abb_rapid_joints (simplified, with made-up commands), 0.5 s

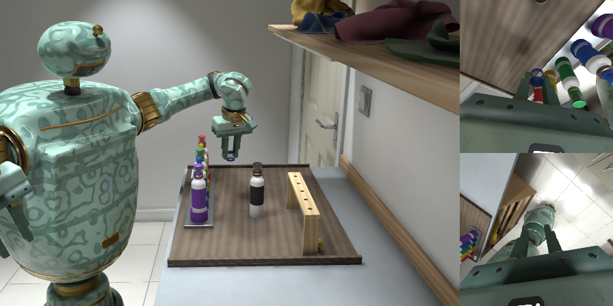R joints 105 94 -65 133 -103 124 14, 300 -341 213, 5 26 -97, -20 -95 -26, 32. L joints 130 77 -107 132 -124 137 -34, 317 351 158, -16 13 -98, -61 -79 -1, 23. Torso joints 302. Base. Camera 900 -699 570, -46 83 -32, 87 48 0
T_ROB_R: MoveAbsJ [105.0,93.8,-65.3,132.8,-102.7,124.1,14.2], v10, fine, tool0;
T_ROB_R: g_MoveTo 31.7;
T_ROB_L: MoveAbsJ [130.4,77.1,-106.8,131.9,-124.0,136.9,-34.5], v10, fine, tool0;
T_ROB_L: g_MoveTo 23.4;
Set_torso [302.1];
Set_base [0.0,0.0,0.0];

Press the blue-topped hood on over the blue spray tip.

T_ROB_R: MoveAbsJ [105.0,93.7,-65.4,132.8,-102.7,123.9,14.3], v10, fine, tool0;
T_ROB_L: MoveAbsJ [124.2,63.3,-87.4,133.7,-100.6,131.8,21.1], v300, fine, tool0;
T_ROB_L: g_MoveTo 0.0;
Set_torso [303.0];
Set_base [0.0,0.2,0.0];
